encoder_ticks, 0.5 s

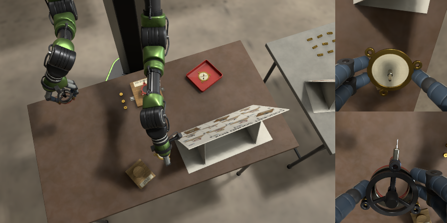R joints -30 21 95 -39 -100 -118, 560 -23 280, 0 0 -100, -71 70 0, 50, tips 0 -34 145, 12 32 147, -12 34 147. L joints 16 26 71 -16 -60 -154, 659 419 187, 0 0 -100, 78 63 0, 51, tips 0 34 145, 12 -35 147, -12 -33 146. Torso joints 828. Base. Camera 955 535 1341, -38 -12 -92, -27 96 -1
1707,2281,3128,1606,912,707,50,0,-34,145,12,32,147,-12,34,147,2235,2345,2851,1861,1367,297,51,0,34,145,12,-35,147,-12,-33,146,828,0,0,2048

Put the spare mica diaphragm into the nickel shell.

1707,2282,3128,1606,912,707,35,0,-25,144,12,26,146,-12,25,145,2235,2345,2851,1861,1367,297,36,0,27,144,12,-27,146,-12,-28,146,828,-13,19,2049
